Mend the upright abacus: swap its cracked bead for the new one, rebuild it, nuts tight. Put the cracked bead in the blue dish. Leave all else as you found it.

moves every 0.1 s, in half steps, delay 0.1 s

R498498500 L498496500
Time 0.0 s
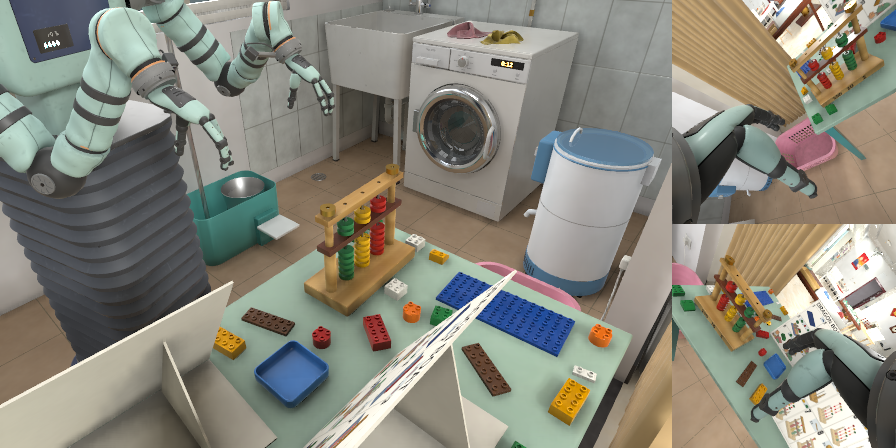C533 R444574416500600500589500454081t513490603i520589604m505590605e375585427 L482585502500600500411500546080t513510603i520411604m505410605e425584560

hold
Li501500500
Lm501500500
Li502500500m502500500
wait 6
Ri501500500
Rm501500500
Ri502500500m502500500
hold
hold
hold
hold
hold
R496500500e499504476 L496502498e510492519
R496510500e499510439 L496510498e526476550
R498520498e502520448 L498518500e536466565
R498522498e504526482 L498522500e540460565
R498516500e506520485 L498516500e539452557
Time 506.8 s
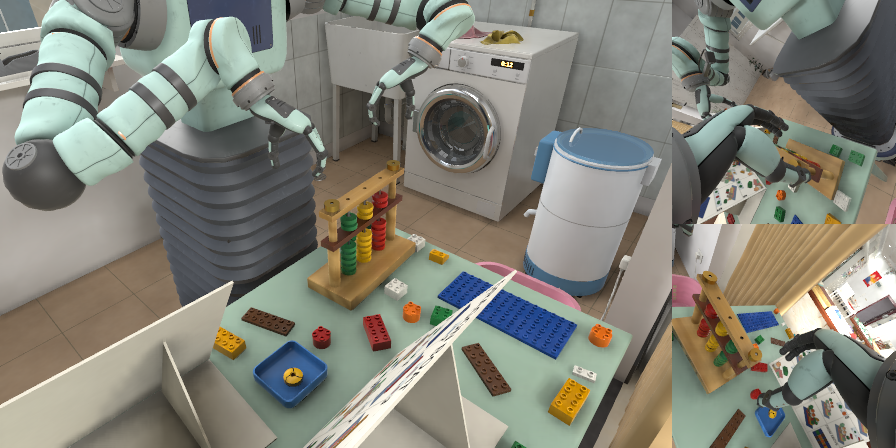C533 R482577412500600500594500465060t513503605i520576605m506575606e405562380 L526577464500600500594500535060t513497604i520425605m505425605e556544540

hold
hold
hold
hold
hold
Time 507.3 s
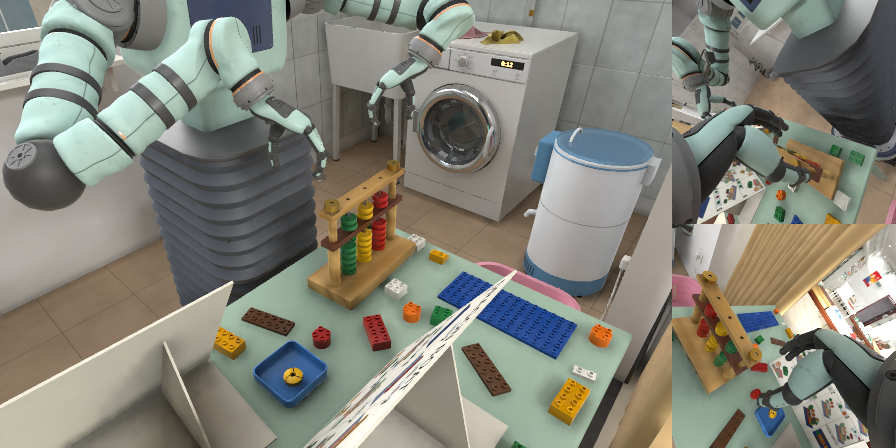C533 R483577412500600500594500465060t513503605i520576605m506575606e405562380 L526577464500600500594500535060t513497604i520425605m505425605e556544540

done
